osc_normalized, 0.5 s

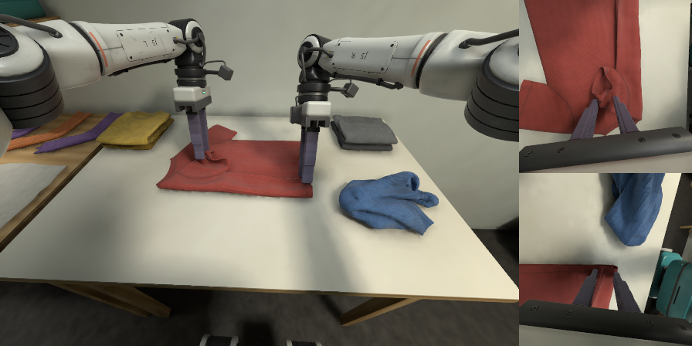R 480 -92 38, -47 -1 -88, -88 -1 47, 36. L 554 183 40, -29 0 -96, -96 -1 29, 36. Base. Head 3 46. Camera 151 4 376, 70 3 -72, 5 -100 0

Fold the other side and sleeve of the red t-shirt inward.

[0.147, 0.007, 0.039, 0.004, -0.232, 0.002, 0.39, 0.149, 0.003, 0.042, 0.002, -0.163, -0.001, 0.37, 0.000, 0.000, 0.000, 0.000, 0.000]
